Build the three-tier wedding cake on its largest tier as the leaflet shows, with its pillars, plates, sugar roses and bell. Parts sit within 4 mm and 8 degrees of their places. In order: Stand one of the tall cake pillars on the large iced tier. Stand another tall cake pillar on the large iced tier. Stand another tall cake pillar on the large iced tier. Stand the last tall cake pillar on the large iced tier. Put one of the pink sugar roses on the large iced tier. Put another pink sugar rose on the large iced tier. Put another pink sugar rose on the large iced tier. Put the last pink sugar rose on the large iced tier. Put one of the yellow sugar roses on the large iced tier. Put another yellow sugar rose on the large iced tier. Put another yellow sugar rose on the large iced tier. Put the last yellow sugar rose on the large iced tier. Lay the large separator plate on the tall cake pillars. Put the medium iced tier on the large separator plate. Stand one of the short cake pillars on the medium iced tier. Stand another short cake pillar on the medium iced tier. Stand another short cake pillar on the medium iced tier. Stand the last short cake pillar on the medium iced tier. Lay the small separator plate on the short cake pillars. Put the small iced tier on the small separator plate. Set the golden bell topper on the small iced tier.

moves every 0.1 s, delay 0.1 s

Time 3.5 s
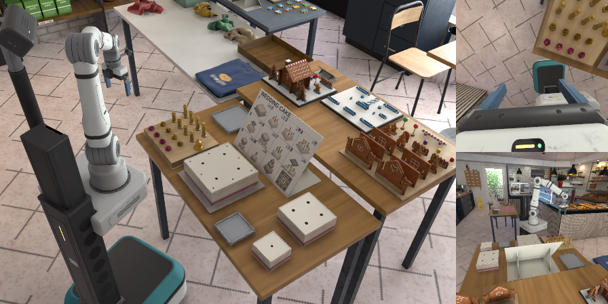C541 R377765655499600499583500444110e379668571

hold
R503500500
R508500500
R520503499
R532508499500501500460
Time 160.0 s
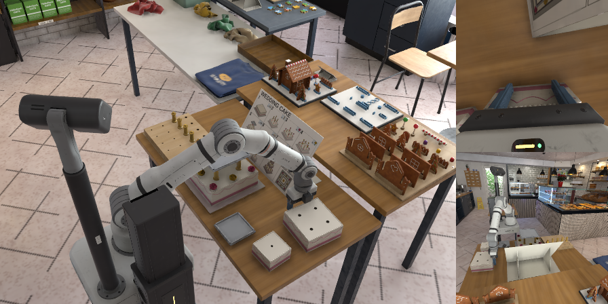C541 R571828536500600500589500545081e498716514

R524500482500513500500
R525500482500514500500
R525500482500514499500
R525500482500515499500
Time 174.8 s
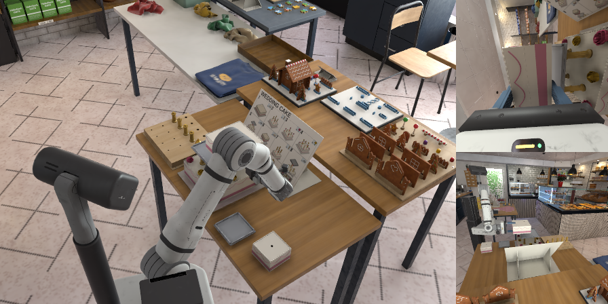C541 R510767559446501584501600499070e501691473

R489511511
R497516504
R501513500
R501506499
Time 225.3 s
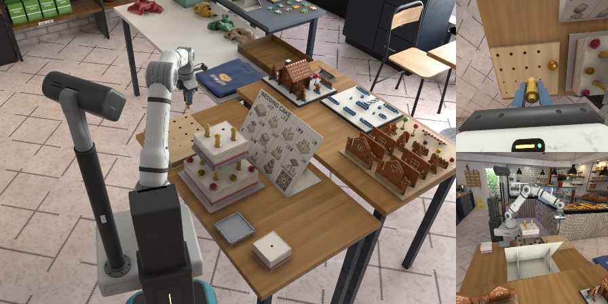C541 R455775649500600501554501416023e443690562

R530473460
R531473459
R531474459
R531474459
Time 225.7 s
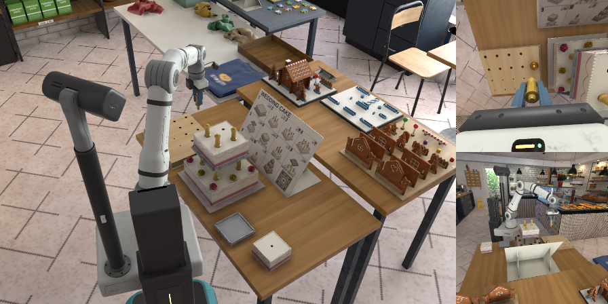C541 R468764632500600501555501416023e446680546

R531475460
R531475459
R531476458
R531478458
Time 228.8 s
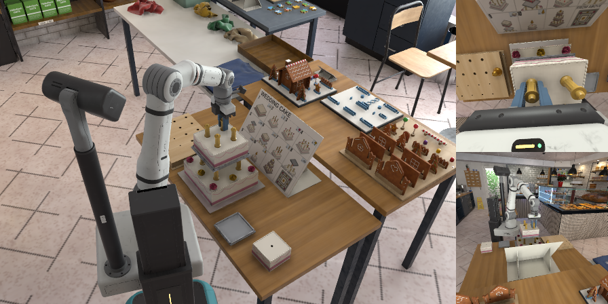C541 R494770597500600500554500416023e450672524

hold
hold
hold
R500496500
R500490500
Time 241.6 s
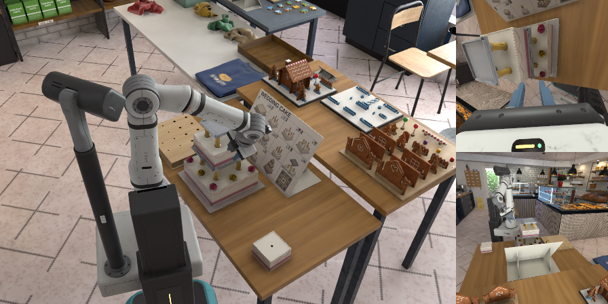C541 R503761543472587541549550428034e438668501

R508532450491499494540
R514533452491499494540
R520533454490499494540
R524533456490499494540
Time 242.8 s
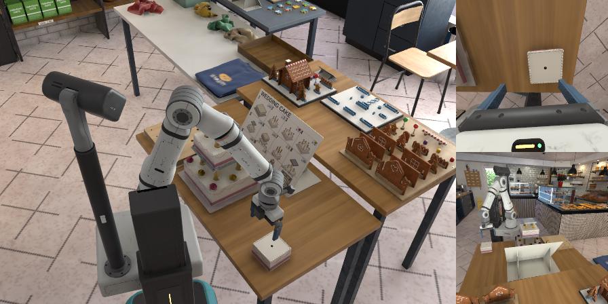C541 R532801491496600505558506419110e471675496

R511534491497500498500
R503524497
R500512500
R500504500
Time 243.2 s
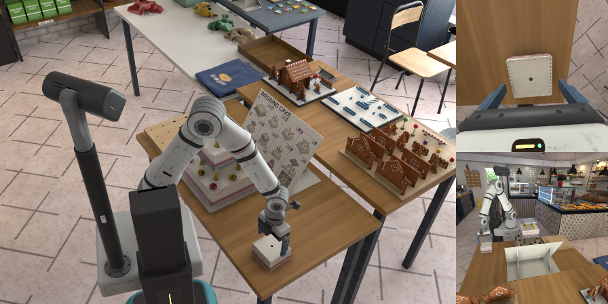C541 R538815486499600500558501419110e484681493

hold
R500501501
hold
hold
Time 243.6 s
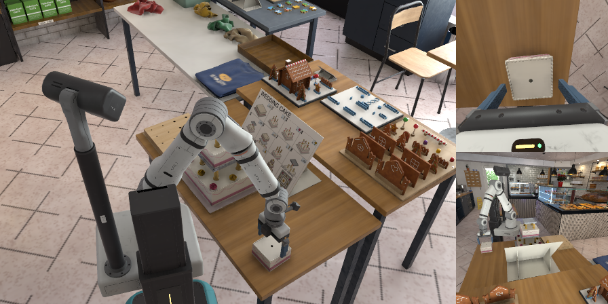C541 R538816486500600500558500419110e485681493

R500500500
hold
R501502501
R501505502
R502510503500499500500
R501516503
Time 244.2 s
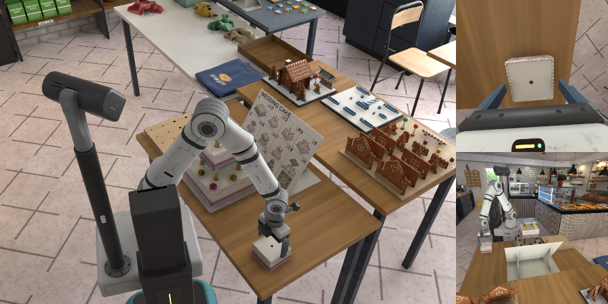C541 R538817486500600500558500419110e486682493

R501518502
R501515501
R500509500
hold
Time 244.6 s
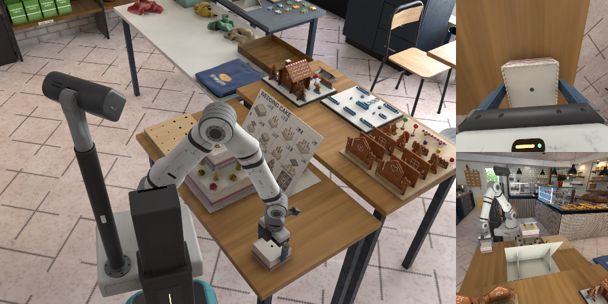C541 R539824487500600500559500419110e491685493

hold
R500499500500500500460
R500500500500500500460
R500500500500500500460
R500500500500500500460
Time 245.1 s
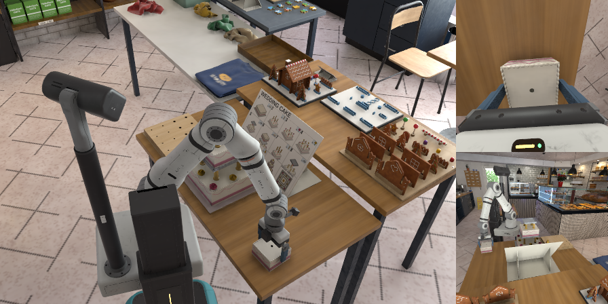C541 R539824487500600500559500419108e492686493

R500500500500500500460
R500500500500500500490
R500499500500500500490
R500499500500500500490
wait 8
R500493500
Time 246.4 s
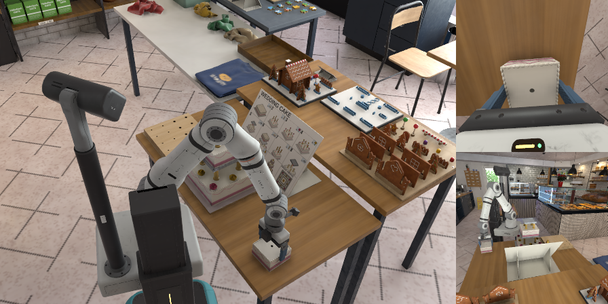C541 R539824487500600500559500419100e492686493

R500485501
R499471502
R499460503
R497451506
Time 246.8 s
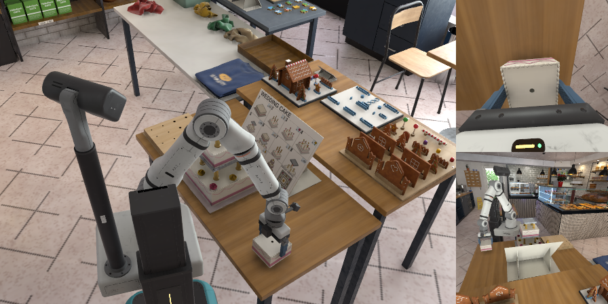C541 R539816487500600500559500419100e487683494

R496448510500501500500
R494448515
R492450519
R490452524
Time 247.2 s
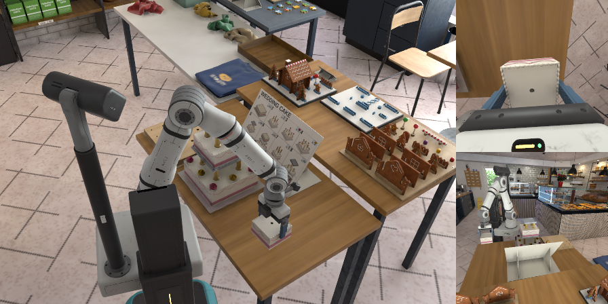C541 R537795492500600500558500419100e470674497

R488454527
R487457530500501500500
R486459533
R485462537
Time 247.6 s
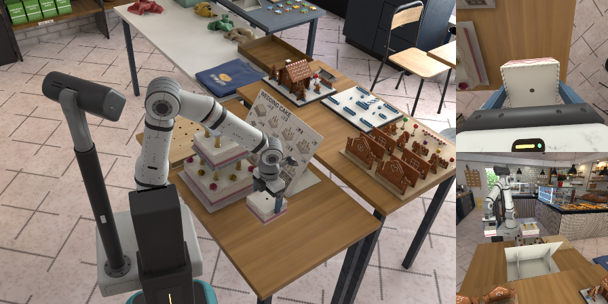C541 R532776504500600500558499418100e453670501

R484465539501501500500
R483468540
R483469542
R482471544
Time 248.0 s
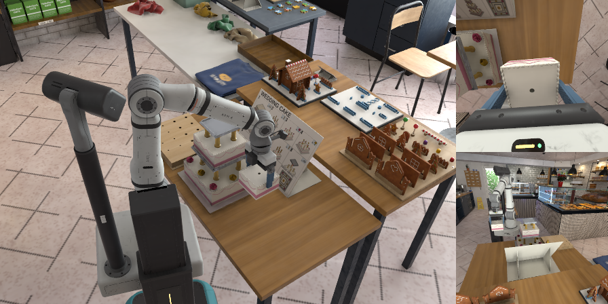C541 R525761520501600500557500418100e441668501

R482473545
R481476545501501501500
R481477546
R481477547
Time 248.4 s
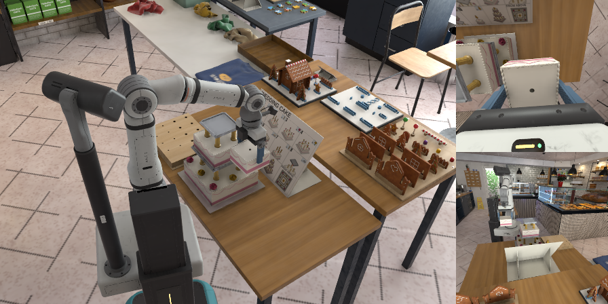C541 R517750538500600500556500417100e435668500

R480477548500501500500
R480478548
R481479548
R481480548
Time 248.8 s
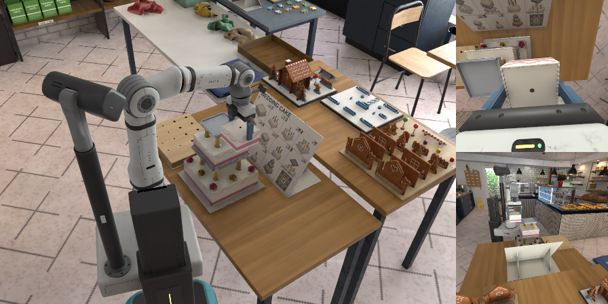C541 R508741558500600499556499417100e436668501

R480481548501501500500
R480483548
R481487546
R485495539
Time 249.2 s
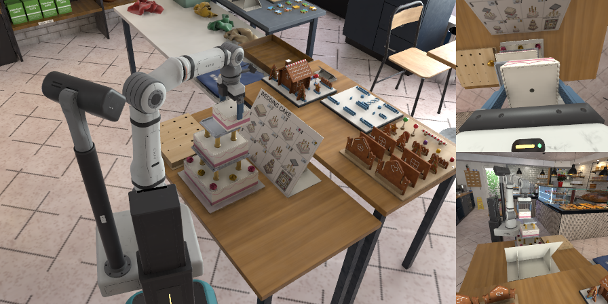C541 R500733577501600499555499416100e439668505

R489503529
R494512515
R498517505
R500514500
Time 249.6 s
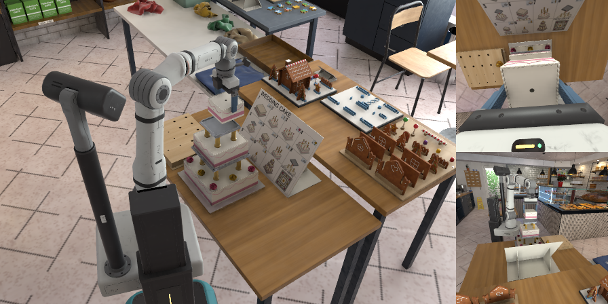C541 R496736587500600500555499416100e443669511

R500507500
hold
R500500500
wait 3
R496500498
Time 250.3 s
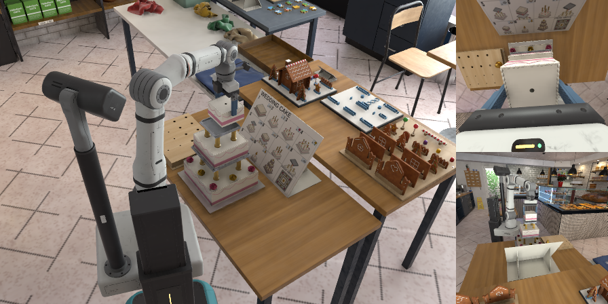C541 R496739587500600500555500416100e443669512

R492502495
R488505491
R487508490501499500500
R490511493
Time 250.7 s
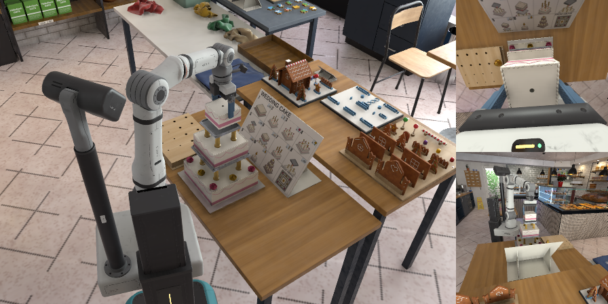C541 R493740585500600500555500416100e441669509

R495512497
R499511500
R500508500
R500504500
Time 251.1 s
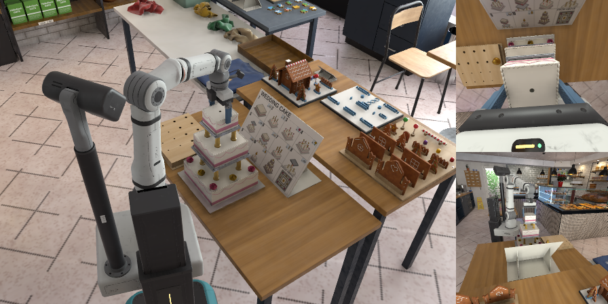C541 R491745584500600500556500417100e440668507

hold
hold
R500500499500500500500
R500499499
R500499499
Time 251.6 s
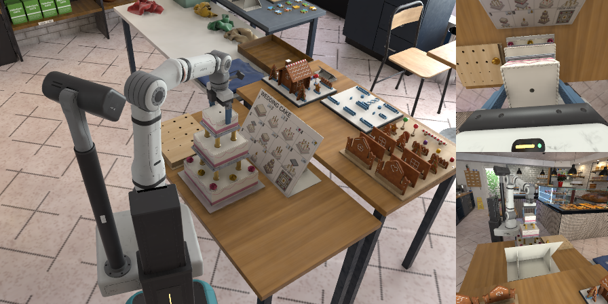C541 R491746583500600500556500417100e440668508

R500500499500500500510
hold
hold
hold
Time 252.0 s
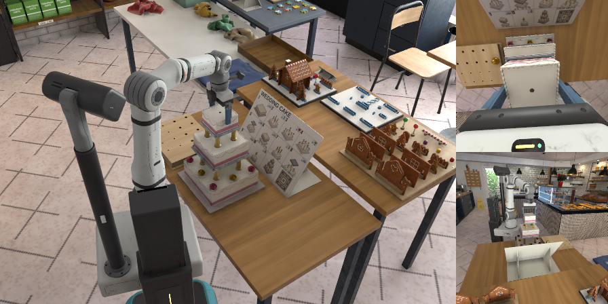C541 R491746583500600500555500417103e440668507

R500498500
R500493500
R500487501
R500483501
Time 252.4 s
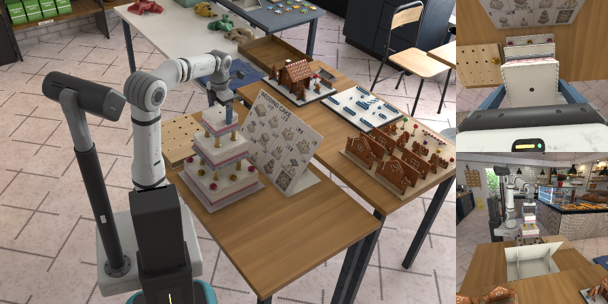C541 R491745583500600500555500417110e440668507

R499483502
R495486509
R489491519500500500460
R482494532500500500460
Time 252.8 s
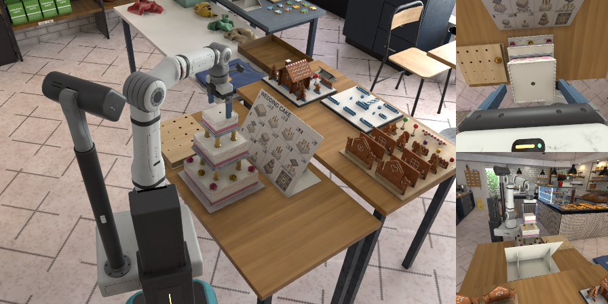C541 R490738584500600500556500417110e439668507

R477494541500500500460
R475494546
R474496547501500500460
R474503546501500501460
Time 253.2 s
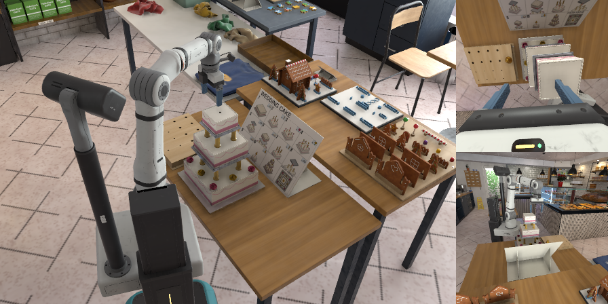C541 R481735600500600499555499417091e442669516

R475513544501501501464
R479528539
R482539532
R487547523
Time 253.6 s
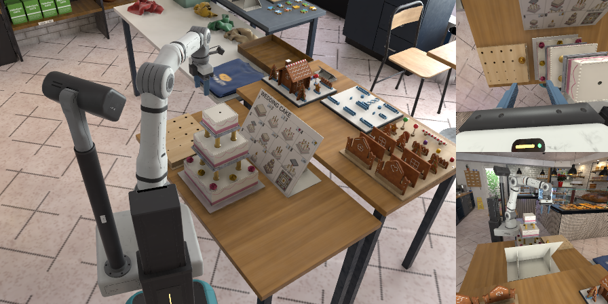C541 R471740618500600500555500416055e444673530

R490550518
R493553513
R494553510
R496554507
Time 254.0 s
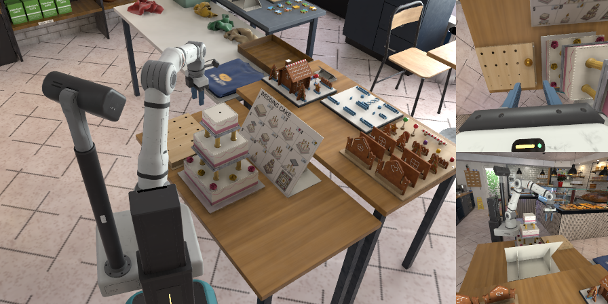C541 R467761627500600500555500416046e445677540

R497554505
R497554504
R498554503
R499553501
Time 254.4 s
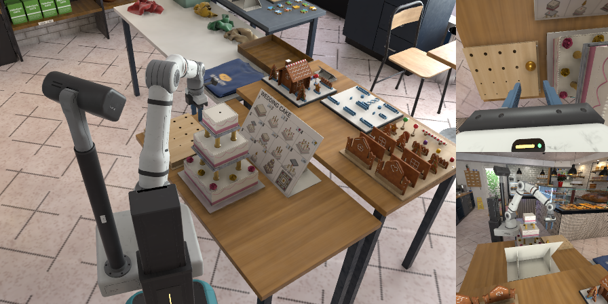C541 R465784629500600500555500416046e446682549

R499550500
R499541500
R500530500
R500517500
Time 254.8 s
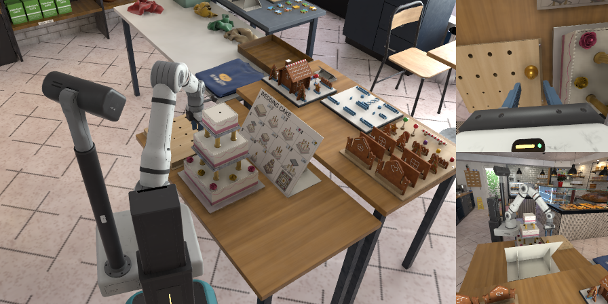C541 R465805630500600500554500416046e449688559

R500507500
R500502500
hold
hold
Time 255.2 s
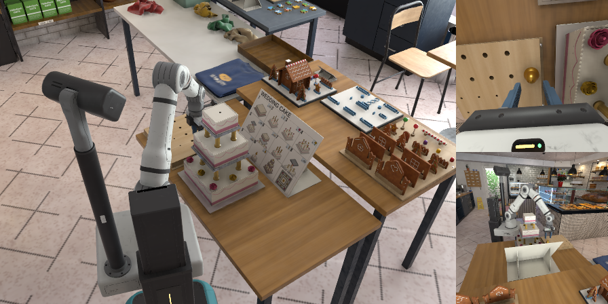C541 R465809630500600500554500416046e449690561

hold
R500504500
R500511500
R499520501
R499525501
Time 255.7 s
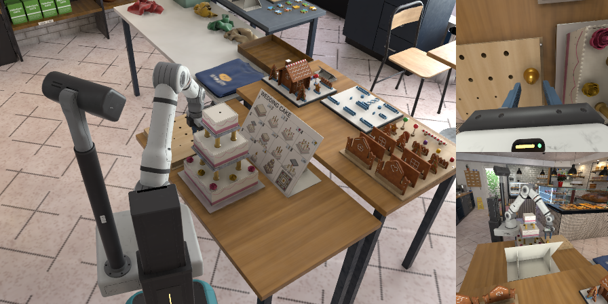C541 R465812630500600500554500416046e449691562

R500523500
R500516499
R500507499
R500502500
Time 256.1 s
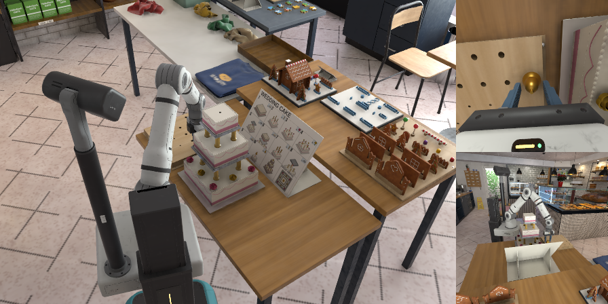C541 R465821630500600500554500416046e450695567

hold
R500500500500500500460
R500499500500500500460
R500499500500500500460
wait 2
R500500499
hold
